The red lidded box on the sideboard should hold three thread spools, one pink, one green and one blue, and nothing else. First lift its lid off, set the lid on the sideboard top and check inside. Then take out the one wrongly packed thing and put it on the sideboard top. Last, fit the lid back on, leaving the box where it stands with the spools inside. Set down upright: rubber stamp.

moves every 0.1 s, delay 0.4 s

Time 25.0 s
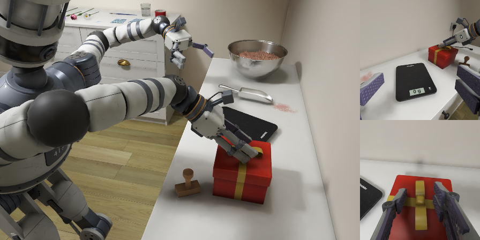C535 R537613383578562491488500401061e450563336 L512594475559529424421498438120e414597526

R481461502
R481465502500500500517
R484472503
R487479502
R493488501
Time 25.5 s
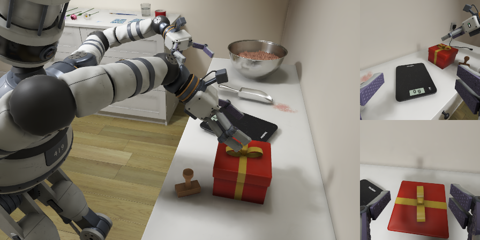C535 R530597384578561491488501401109e445555335 L512594475559529424421498438120e414597526

hold
R500500500
hold
hold
hold
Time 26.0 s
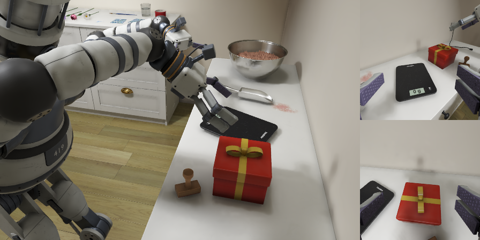C535 R525587384578561491488501401120e441550334 L512594475559529424421498438120e414597526

hold
hold
hold
hold
hold
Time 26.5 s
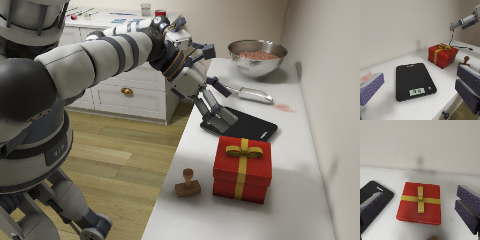C535 R525588384578562491488501401120e441550334 L512594475559529424421498438120e414597526

hold
hold
hold
hold
hold
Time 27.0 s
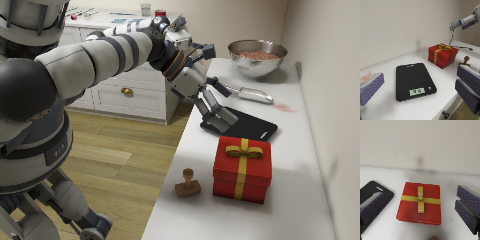C535 R525588384578562491488501401120e441550334 L512594475559529424421498438120e414597526

done
